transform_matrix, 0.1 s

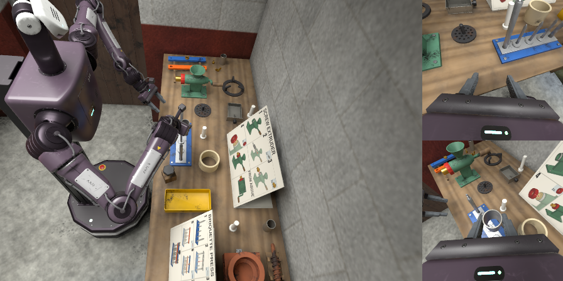R 486 45 212, 37 60 -71, 85 -52 1, 40. L 354 264 75, 66 -27 -71, -37 -93 0, 64. Base. Camera 467 -654 1162, 12 54 -83, 99 -4 12
right matrix: 0.366 0.854 0.370 0.486 0.607 -0.521 0.600 0.045 0.705 0.005 -0.709 0.212; gripper: 0.040
left matrix: 0.655 -0.375 0.656 0.354 -0.265 -0.927 -0.265 0.264 0.707 0.000 -0.707 0.075; gripper: 0.064
base: 0.000 0.000 0.000

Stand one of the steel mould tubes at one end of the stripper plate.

right matrix: 0.287 0.914 0.287 0.475 0.647 -0.405 0.646 0.083 0.706 0.000 -0.708 0.198; gripper: 0.001
left matrix: 0.655 -0.375 0.656 0.353 -0.266 -0.927 -0.265 0.264 0.707 -0.001 -0.707 0.075
